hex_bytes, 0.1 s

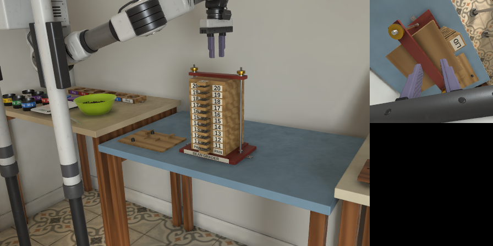R 107 150 1276, 0 100 -2, -84 -1 -54, 32. Base. Camera 535, -1 30 95, 100 4 0

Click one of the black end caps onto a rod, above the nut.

7398C48778047F78C1B55800800800
